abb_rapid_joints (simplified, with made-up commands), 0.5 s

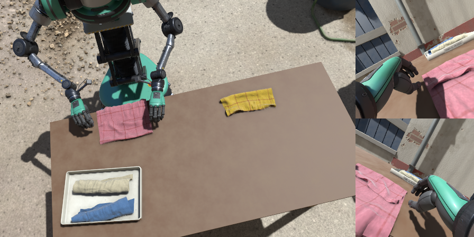R joints 35 52 -51 105 -22 -28 90, 609 -166 847, 60 27 -75, 77 5 64, 20, tips 15 29 125, 21 64 126, 4 64 125, -13 64 122, -27 67 110. L joints 27 29 -28 94 4 -23 41, 657 144 846, 60 -27 -75, -77 6 -63, 20, tips 15 -29 125, 21 -64 125, 4 -65 125, -12 -64 122, -27 -67 109. Torso joints 229. Base. Camera 1298 234 2154, -42 2 -91, 20 98 -7
T_ROB_R: MoveAbsJ [35.4,52.1,-51.3,105.0,-22.0,-27.9,90.1], v10, fine, tool0;
T_ROB_R: g_MoveTo 20.1;
T_ROB_R: Set_thumb [15.3,29.1,124.7];
T_ROB_R: Set_index [20.8,64.1,125.6];
T_ROB_R: Set_middle [3.8,64.4,125.4];
T_ROB_R: Set_ring [-12.9,64.2,121.6];
T_ROB_R: Set_little [-27.2,66.9,109.6];
T_ROB_L: MoveAbsJ [27.2,28.6,-27.9,93.8,4.1,-23.4,40.6], v10, fine, tool0;
T_ROB_L: g_MoveTo 20.3;
T_ROB_L: Set_thumb [14.8,-29.2,124.6];
T_ROB_L: Set_index [21.1,-64.4,125.2];
T_ROB_L: Set_middle [4.1,-64.7,125.3];
T_ROB_L: Set_ring [-12.3,-64.5,121.8];
T_ROB_L: Set_little [-27.3,-66.6,109.5];
Set_torso [229.1];
Set_base [0.0,0.0,0.0];

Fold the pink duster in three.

T_ROB_R: MoveAbsJ [32.6,52.4,-49.8,107.3,-26.7,-28.7,90.8], v30, fine, tool0;
T_ROB_R: g_MoveTo 47.2;
T_ROB_R: Set_thumb [15.2,13.2,124.7];
T_ROB_R: Set_index [20.8,80.1,125.6];
T_ROB_R: Set_middle [3.8,78.5,125.4];
T_ROB_R: Set_ring [-11.9,75.3,121.6];
T_ROB_R: Set_little [-27.2,82.0,109.7];
T_ROB_L: MoveAbsJ [23.6,29.5,-26.7,98.2,1.9,-23.1,40.2], v40, fine, tool0;
T_ROB_L: g_MoveTo 48.5;
T_ROB_L: Set_thumb [14.7,-12.4,124.6];
T_ROB_L: Set_index [21.1,-80.5,125.2];
T_ROB_L: Set_middle [4.1,-78.8,125.2];
T_ROB_L: Set_ring [-12.3,-78.8,121.8];
T_ROB_L: Set_little [-27.3,-80.9,109.5];
Set_base [0.0,0.1,0.0];
